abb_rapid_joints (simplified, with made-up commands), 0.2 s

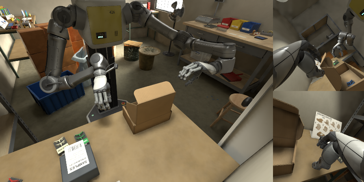R joints 16 30 -51 132 -24 -102 90, 522 -179 130, 38 8 -92, 79 -55 28, 64, tips 12 11 134, 25 91 136, 7 91 135, -12 92 131. L joints 53 42 -26 60 139 -89 -78, 676 171 253, -13 -73 -67, 12 66 -75, 55, tips 13 -15 134, 25 -87 135, 6 -86 135, -12 -88 131. Torso joints 785. Base. Camera 1011 -331 618, -65 43 -63, 53 85 3
T_ROB_R: MoveAbsJ [15.7,30.4,-50.6,131.9,-23.5,-102.0,89.6], v10, fine, tool0;
T_ROB_R: g_MoveTo 64.4;
T_ROB_R: Set_thumb [12.0,10.6,134.1];
T_ROB_R: Set_index [24.9,91.1,135.7];
T_ROB_R: Set_middle [6.8,91.3,135.1];
T_ROB_R: Set_ring [-11.6,91.7,131.4];
T_ROB_L: MoveAbsJ [53.4,41.8,-26.2,60.4,138.8,-88.7,-78.2], v10, fine, tool0;
T_ROB_L: g_MoveTo 55.3;
T_ROB_L: Set_thumb [12.8,-15.3,133.8];
T_ROB_L: Set_index [24.7,-87.0,135.3];
T_ROB_L: Set_middle [6.5,-86.5,135.4];
T_ROB_L: Set_ring [-11.5,-87.9,130.9];
Set_torso [784.8];
Set_base [0.0,0.0,0.0];

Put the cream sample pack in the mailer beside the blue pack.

T_ROB_R: MoveAbsJ [11.8,32.7,-44.0,132.9,-22.0,-102.1,93.7], v300, fine, tool0;
T_ROB_R: g_MoveTo 66.0;
T_ROB_R: Set_thumb [12.1,9.8,134.1];
T_ROB_R: Set_index [24.9,91.4,135.5];
T_ROB_R: Set_middle [6.8,92.1,135.1];
T_ROB_L: g_MoveTo 55.4;
T_ROB_L: Set_thumb [12.6,-15.1,133.8];
T_ROB_L: Set_ring [-11.5,-88.1,130.9];
